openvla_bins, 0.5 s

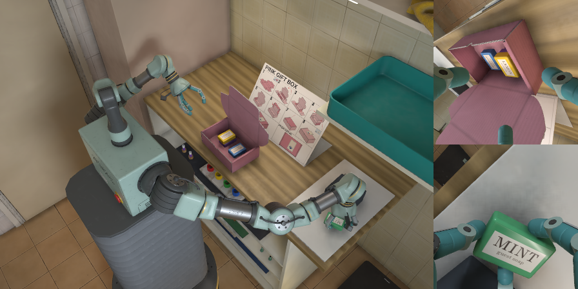R 466 298 1491, 4 65 76, -86 -36 36, 51, tips 0 -32 146, 30 17 146, -31 17 146. L -103 -170 1764, 58 77 27, -44 1 90, 84, tips 0 50 146, 43 -25 146, -43 -25 147. Base. Camera 2191, -5 -65 -76

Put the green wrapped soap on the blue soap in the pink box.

80 84 141 130 166 171 66 128 128 128 128 128 128 129 128 127 149 102 117 71 82 116 153 128 129 128 128 128 128 128 128 128 128 128 128
